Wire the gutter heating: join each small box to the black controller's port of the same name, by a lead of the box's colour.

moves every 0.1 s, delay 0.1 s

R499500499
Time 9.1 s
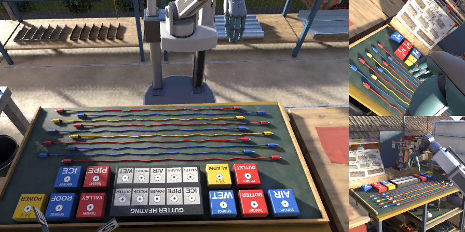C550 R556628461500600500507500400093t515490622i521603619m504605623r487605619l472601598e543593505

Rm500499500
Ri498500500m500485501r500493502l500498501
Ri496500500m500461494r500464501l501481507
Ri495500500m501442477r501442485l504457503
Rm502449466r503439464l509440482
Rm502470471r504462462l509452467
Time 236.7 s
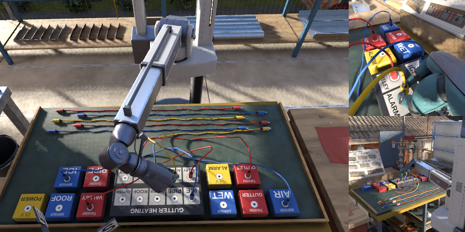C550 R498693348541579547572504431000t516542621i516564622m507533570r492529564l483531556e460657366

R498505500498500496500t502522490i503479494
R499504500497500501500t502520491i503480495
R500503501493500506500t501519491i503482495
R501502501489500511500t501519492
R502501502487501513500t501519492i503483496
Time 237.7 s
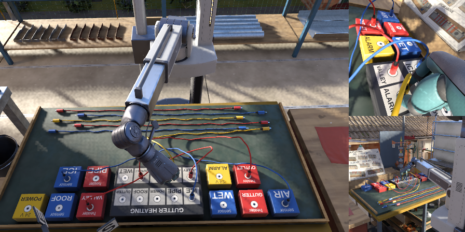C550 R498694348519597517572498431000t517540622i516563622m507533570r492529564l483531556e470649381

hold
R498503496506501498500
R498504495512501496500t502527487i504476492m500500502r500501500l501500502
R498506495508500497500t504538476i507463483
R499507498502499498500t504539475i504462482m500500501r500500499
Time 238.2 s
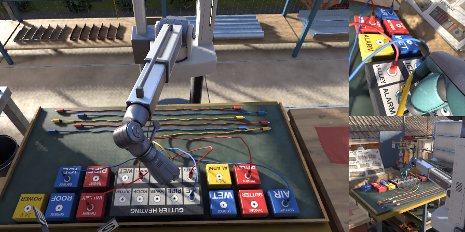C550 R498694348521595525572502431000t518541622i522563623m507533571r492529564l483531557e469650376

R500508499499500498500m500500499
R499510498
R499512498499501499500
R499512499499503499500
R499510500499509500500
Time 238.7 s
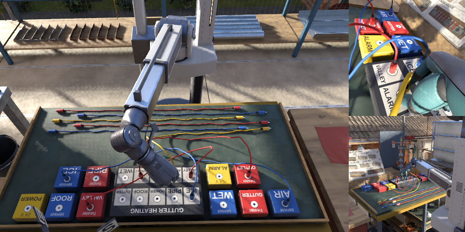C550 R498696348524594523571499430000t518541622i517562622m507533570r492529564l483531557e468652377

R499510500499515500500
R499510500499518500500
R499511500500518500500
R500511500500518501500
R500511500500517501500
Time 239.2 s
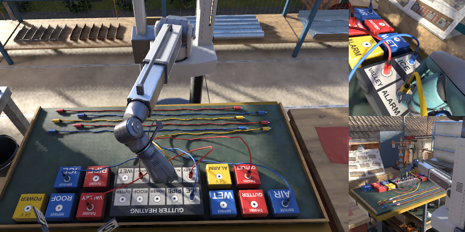C550 R498696348531594515549497413000t517541622i517563622m507533570r492529564l483531557e470653388

R500511500500510501500
R499511499500504501500
hold
hold
R500505499
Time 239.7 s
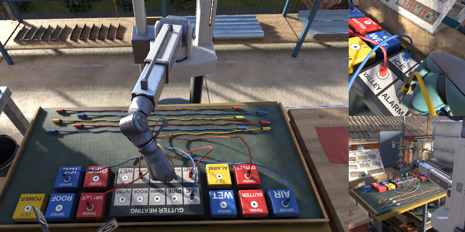C550 R498696348532594511538498408000t515541622i517563623m507533570r492529564l483531557e472653390

R500500499
R499498499
R499496499
hold
Rt507539475i506461481l501500500
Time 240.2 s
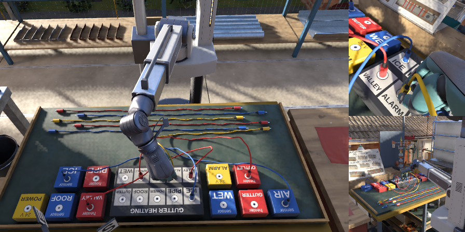C550 R498695348531594511538499408000t514541622i517563622m507533570r492529564l483531557e472652391

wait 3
R499499499t506534479i505466485m500500501r499500500l500500501
R499501499t502509495i501489497m500501504r499500504l500500502
Rt500478501i498517501m500500511r499501510l500499509
R498500498t500464500i498527499m500503514r500501508l500501512
R495496498t500460499i498530498r500501505l499502512
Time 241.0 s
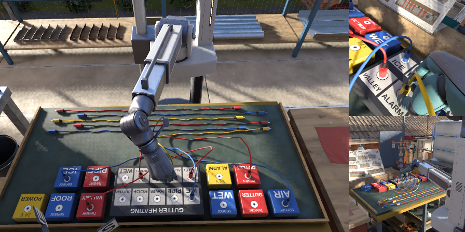C550 R498695348531594511538498407015t515525623i515576623m507533580r492530572l484530562e472651391

R493492497t500479498i499515498m500503506r500501503l498503511
R489487495t500494499r500501503l498502509
R485481494t500502500i500499500r500501503l499502508
R482476493l500501503
R481474493l501500499
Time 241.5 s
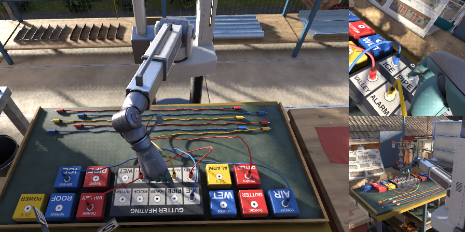C550 R491686345531594511538498407044t515505622i515591622m507536586r492531579l481533573e467644388

R481473493
R480474493
R481475493l501500499
R483477493
R485480494
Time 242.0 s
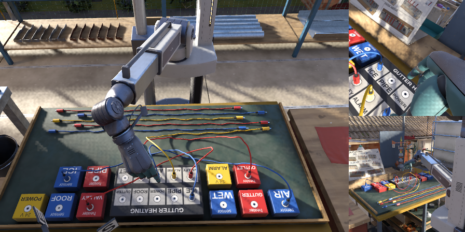C550 R481672342531594510538498407043t515505622i515590622m507536586r492531578l481533571e458632384

R488484495
R493491497
hold
hold
hold
hold
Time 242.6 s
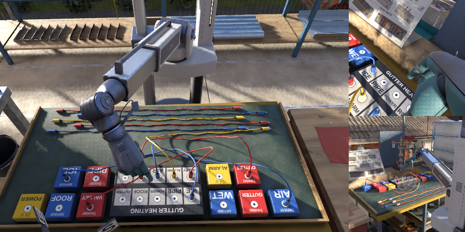C550 R478668340531594511538498407043t515505622i515590622m507536586r492531578l482533571e455628383

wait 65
R513494503498498504500i500489501
R527490506496495509500t500504500i500485501
R539492510495490513500t500508500i500484501
R546496512494486514500t500510500i500487500
R550498514492482514500t500508500i500489500
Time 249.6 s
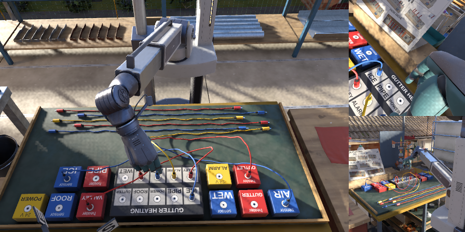C550 R490665344516598507548498412031t515510622i515575623m507536586r492531578l482533571e472623387

R551498516491479514500t500506500i500495500
R549498516491477513500t500507500i500497500
R546499516491475511500t500508500
R543500515490475509500t500509500
R542500515490475507500t501500500i500498500
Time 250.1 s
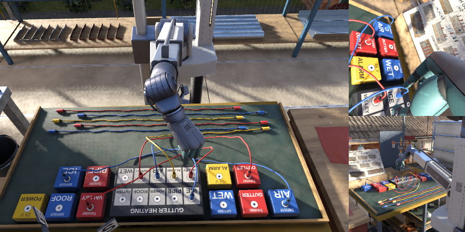C550 R516664352492599490580500440015t515522622i515567623m507536586r492531578l482533571e497621395

R541500515490475505500t501509498i502489498m500499499r500499498l501499498
R540501515490474504500t500501500i500499500m499500501r499500500l501500500
R539501516490474503500t500505500i500503500
R538501516490474502500i499506501
R537501517490474501500
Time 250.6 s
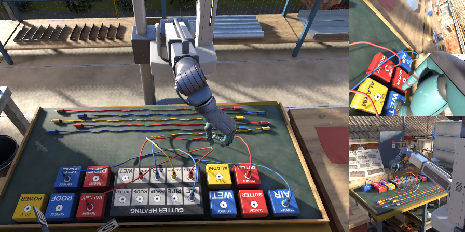C550 R538664361494594466599501485008t515528622i516565623m506536587r491531579l482532571e512623402

R536501518490474500500r500500499
R536502519490474499500
R535503519491474498500
R533504520492473497500
R532505521492473496500
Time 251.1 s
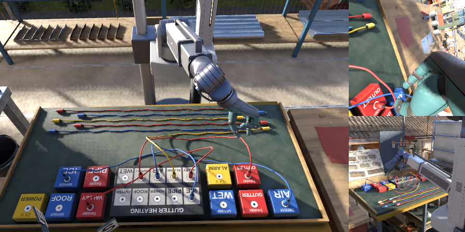C550 R560665371516585450594503534007t515529622i515566623m506536587r491532578l482532571e522627406

R530507522492473495500
R529509523493473495500
R528511523494473494500
R527514524495473494500
R524518525496473493500
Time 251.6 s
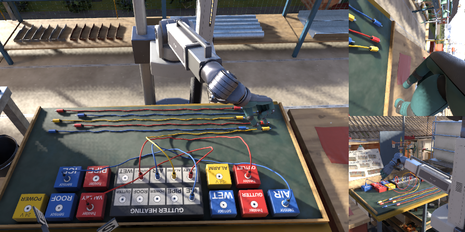C550 R578669385548575455565504576007t515529622i515566623m506536587r491532578l482532571e531635407

R522522526496473493500
R520527526497473493500
R518531525498473493500
R514533521499477494500
R510533516500483495500
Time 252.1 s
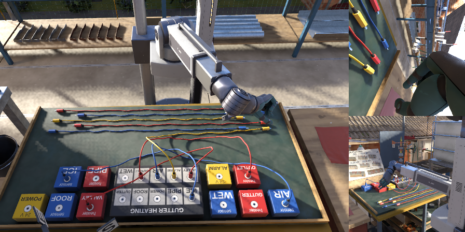C550 R590683400574564482521504598007t515529622i515566623m506536587r491532578l482532571e541651404

R505528509500489497500
R502521504500494499500
R500511501
hold
hold
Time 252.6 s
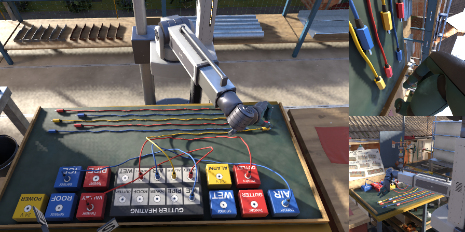C550 R593694405579561493507504600007t515529622i515566623m506536587r491532578l482532571e544660403

hold
hold
hold
R498499500
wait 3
R498511500500504499500
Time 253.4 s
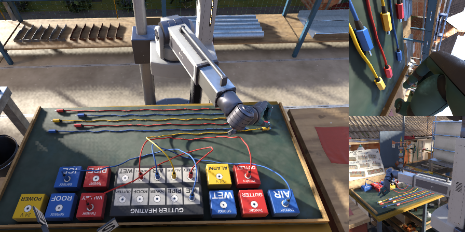C550 R593694405579561492507504600007t515529622i515566623m506536587r491532578l482532571e544660404

R498522501500507499500
R498523501501507499500
R498518501500505500500
R499513500
R499509500500501500500
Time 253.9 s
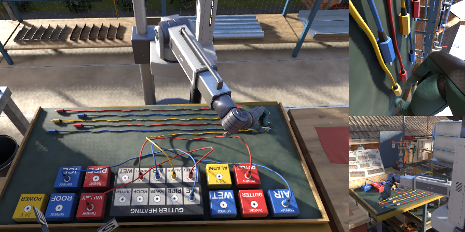C550 R592704405578561485516504599007t515529622i515566623m506536587r491532578l482532571e542668408

R499506499
R499504499
R499503499
hold
hold
R499502499t500503500i500496499
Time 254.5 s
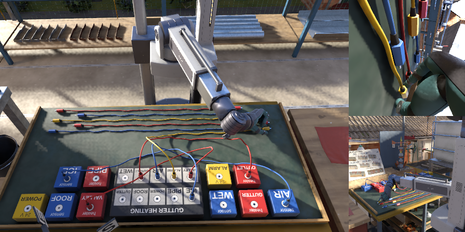C550 R592706405578560485517503599007t515529622i515566623m506536587r491532578l482532571e541670408

Rt500505500i501495499
Ri500496499
Rt500505500i500498500
Rt500504500i500499500
Rt500504500
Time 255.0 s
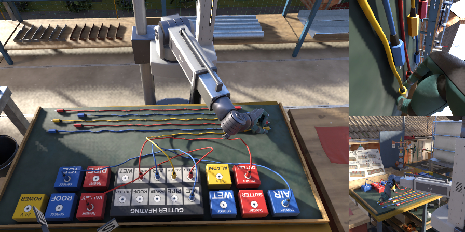C550 R592706405578560485517503599001t514535622i515566623m506536587r491532578l482532571e541671408

R499502499t501504500i501496500
Rt501504500i501495499
Rt501500499
Rt502507497i501493499
Rt503520491i503479495m501499496r500499496l501499497
Rt505531483i506466487m501498496
